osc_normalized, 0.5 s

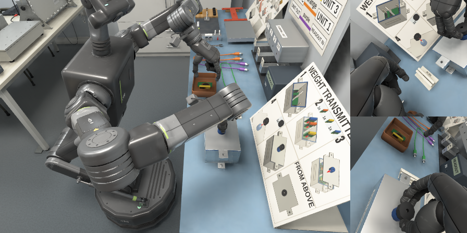R 488 -164 113, 0 0 -100, 12 99 0, 23, tips 11 27 124, 26 64 125, 7 67 125, -10 40 61, -21 40 56. L 428 25 173, 0 1 -100, -97 25 1, 43, tips 15 -7 124, 15 -86 126, 6 -44 74, -10 -40 66, -22 -39 59. Base. Camera 429 -681 669, -13 69 -71, 99 13 -6

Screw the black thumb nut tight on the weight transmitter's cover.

[-0.002, -0.003, 0.001, -0.008, 0.009, -0.825, 0.82, 0.011, -0.029, 0.027, -0.002, 0.017, 0.010, 0.002, 0.017, 0.013, 0.001, 0.005, -0.026, -0.006, 0.003, -0.022, 0.000, 0.000, 0.000, 0.000, 0.000, 0.000, 0.10, 0.000, 0.000, 0.000, 0.000, 0.000, 0.000, 0.000, 0.000, 0.000, 0.000, 0.000, 0.000, 0.000, 0.000, 0.000, 0.000, 0.000, 0.000]
